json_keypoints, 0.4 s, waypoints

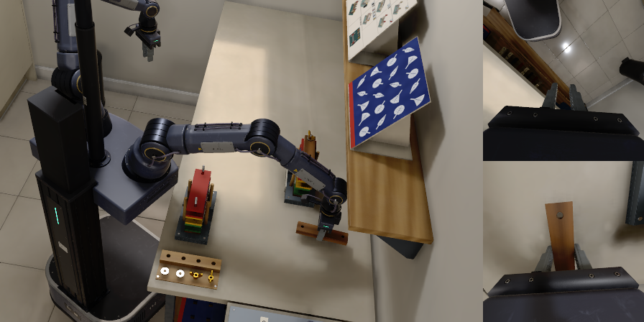R 316 -729 51, 1 -1 -100, 91 42 0, 39. L 430 201 242, 0 0 -100, 26 96 0, 24. Base. Camera -845 -1015 1535, 60 34 -72, 60 -79 13
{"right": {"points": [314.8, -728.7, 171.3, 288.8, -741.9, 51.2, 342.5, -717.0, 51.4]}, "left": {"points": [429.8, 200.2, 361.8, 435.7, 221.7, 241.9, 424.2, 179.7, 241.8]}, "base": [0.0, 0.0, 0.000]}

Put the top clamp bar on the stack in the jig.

{"right": {"points": [317.8, -598.2, 253.8, 297.6, -606.8, 133.8, 338.3, -589.9, 133.8]}, "left": {"points": [429.5, 200.8, 361.7, 435.5, 222.2, 241.8, 424.0, 180.2, 241.7]}, "base": [-0.2, 0.0, 0.000]}
